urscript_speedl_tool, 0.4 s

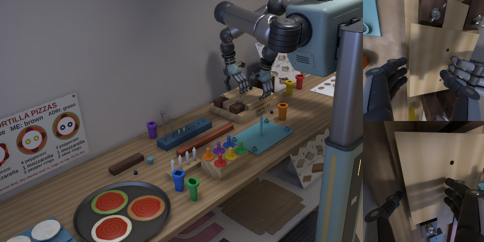R 233 866 1946, 17 96 -22, 63 -28 -72, 90, tips 0 -54 145, 23 53 146, 0 53 147, -23 53 147. L 328 837 1837, -20 96 21, -63 -29 72, 69, tips 0 45 144, 23 -42 146, 0 -42 146, -23 -43 146. Base. Camera 949, -4 47 88, 100 8 0

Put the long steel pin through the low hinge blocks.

speedl(in_tool([0.000, 0.000, 0.000, 0.00, 0.00, 0.00]), a=5) # right
rq_move(74) # right
set_thumb([0.000, 0.000, 0.000]) # right
set_index([0.000, 0.000, 0.000]) # right
set_middle([0.000, 0.000, 0.000]) # right
set_ring([0.000, 0.000, 0.000]) # right
speedl(in_tool([0.000, -0.001, -0.001, 0.00, 0.00, 0.00]), a=5) # left
rq_move(72) # left
set_thumb([0.000, 0.027, 0.008]) # left
set_index([0.000, -0.066, 0.000]) # left
set_middle([0.000, -0.038, 0.005]) # left
set_ring([0.000, -0.070, -0.002]) # left
set_base([0.000, 0.000, 0.000])
